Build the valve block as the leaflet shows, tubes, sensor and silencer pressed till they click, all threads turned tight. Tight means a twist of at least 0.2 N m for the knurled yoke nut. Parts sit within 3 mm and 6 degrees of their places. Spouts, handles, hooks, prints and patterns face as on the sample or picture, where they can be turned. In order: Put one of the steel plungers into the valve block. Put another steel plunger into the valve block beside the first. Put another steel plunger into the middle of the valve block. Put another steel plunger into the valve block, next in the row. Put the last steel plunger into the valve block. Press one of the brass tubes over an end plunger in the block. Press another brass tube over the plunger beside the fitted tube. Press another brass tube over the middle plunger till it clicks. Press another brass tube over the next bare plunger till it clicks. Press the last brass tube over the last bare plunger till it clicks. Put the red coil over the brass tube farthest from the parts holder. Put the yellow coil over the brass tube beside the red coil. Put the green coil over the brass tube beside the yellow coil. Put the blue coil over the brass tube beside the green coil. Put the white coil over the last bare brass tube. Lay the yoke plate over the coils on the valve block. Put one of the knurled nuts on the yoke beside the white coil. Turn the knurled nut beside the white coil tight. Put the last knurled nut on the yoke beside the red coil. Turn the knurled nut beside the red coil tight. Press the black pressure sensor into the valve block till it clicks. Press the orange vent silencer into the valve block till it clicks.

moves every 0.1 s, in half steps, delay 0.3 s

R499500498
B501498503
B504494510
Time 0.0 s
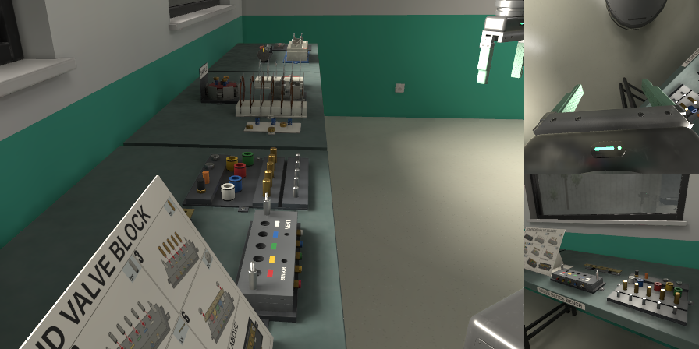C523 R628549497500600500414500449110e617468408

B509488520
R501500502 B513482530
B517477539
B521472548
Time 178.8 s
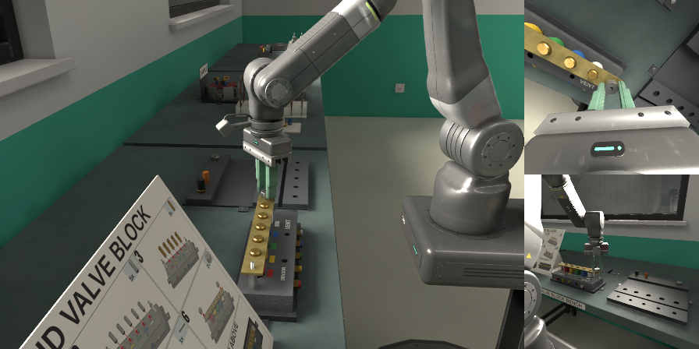C523 R501599462500600500452500588024e565475459

hold
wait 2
R502498500500456500500
R502498500500410500500
R502498500500394502500
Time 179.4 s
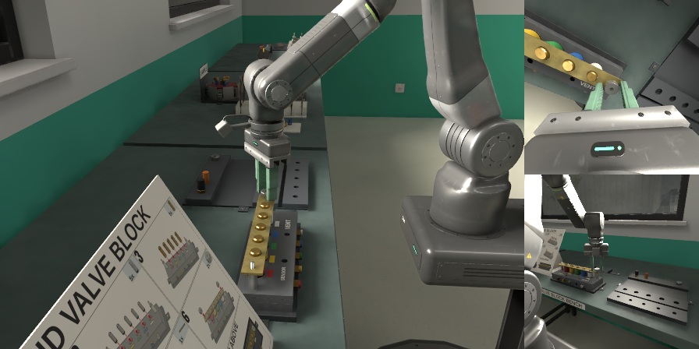C523 R501600462500600500455500589032e565475459

R502498500500394502500
R501500502500394500500
R500500502502392500500
R500498500502392500500
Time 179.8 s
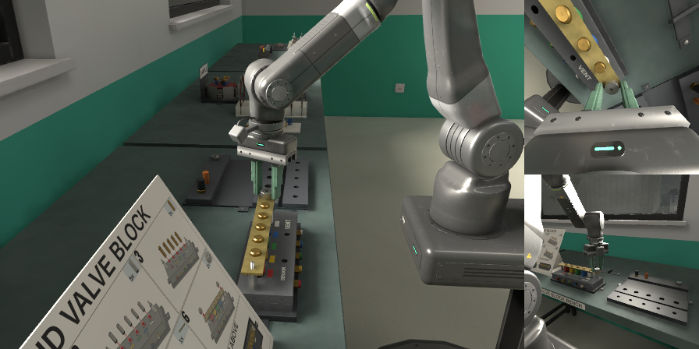C523 R501600462500600500410500544032e565475459

R502498499500394500500
R502498500500394500500
R502498500500394500500
R502500500500394500500
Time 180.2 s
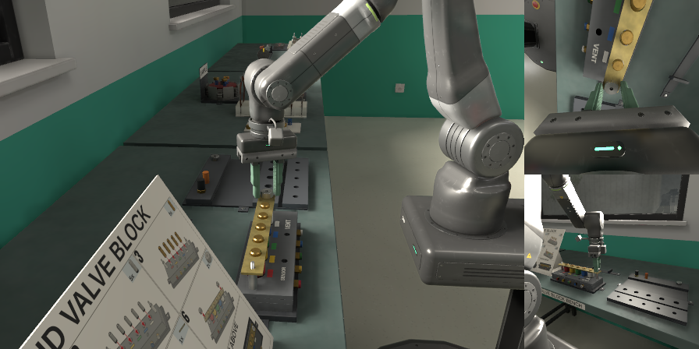C523 R501600462500600500406500465032e565475459

R502500500502394500500
R502498500502394500500
R502498500500394500500
R502498500500394500500
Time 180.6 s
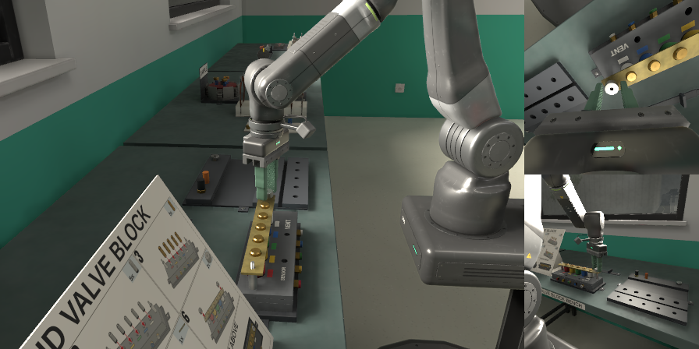C523 R501600462500600500462500408032e565475459

R502498500500392500500
R502498500502392500500
R500500502502394500500
R502500500500394500500
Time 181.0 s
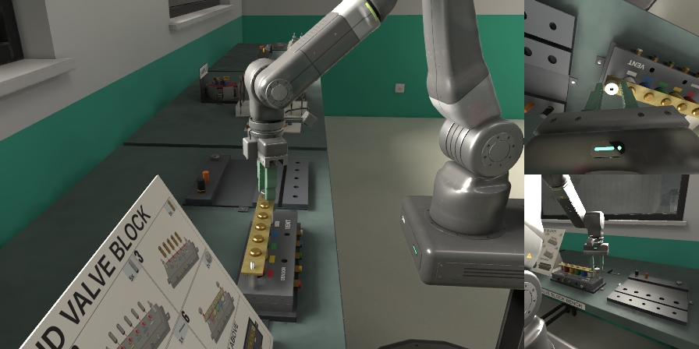C523 R501600462500600500541500409032e565475459

R502498500500394500500
R502498500500394500500
R502498500500394500500
R502500500502394500500
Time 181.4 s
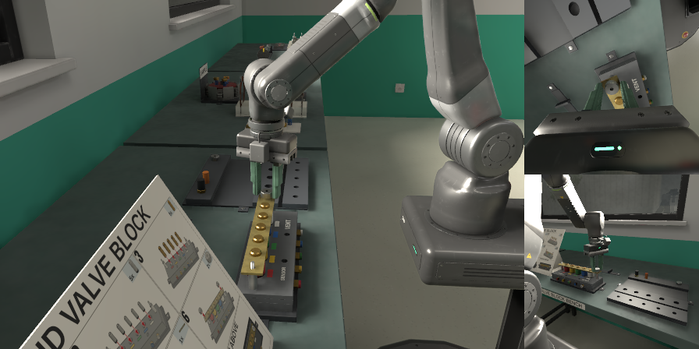C523 R501600462500600500595500468032e565475459

R502498500501392502500
R502498500500392500500
R502498500500394500500
R500500500500394500500
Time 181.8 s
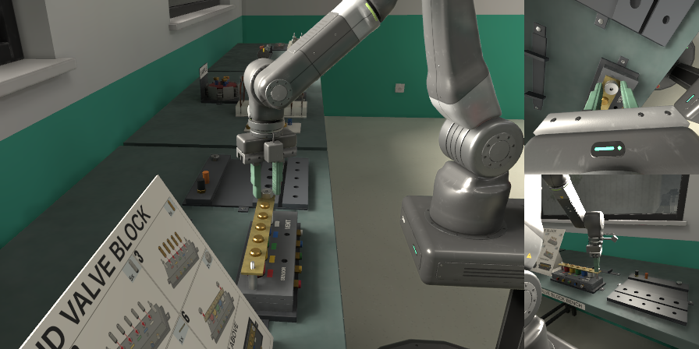C523 R501600462500600500593500538032e565475459

R502500500500400500468
R502498500500436500500
R502498500500474500500
hold
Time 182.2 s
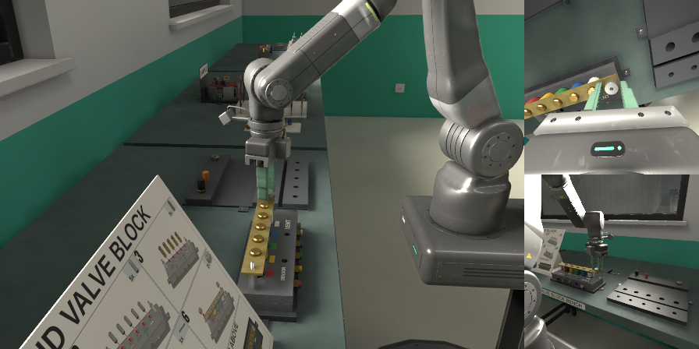C523 R501600462500600500535500594032e565475459

hold
hold
R502500500500544500500
R502500500500590500500
R502500500500606500500
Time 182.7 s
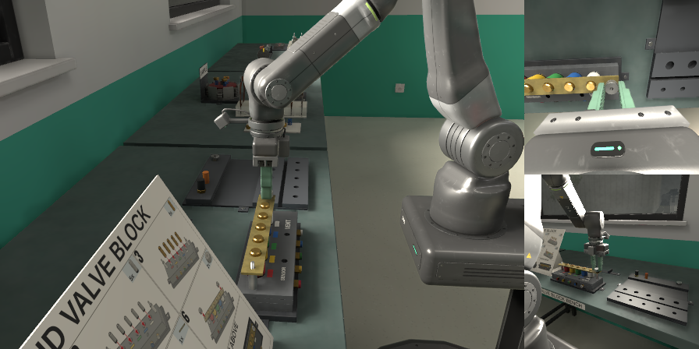C523 R501600462500600500506500600024e565475459

R502500500500606500500
R501500502500606500500
R501500502500608500500
R502500500500608500500
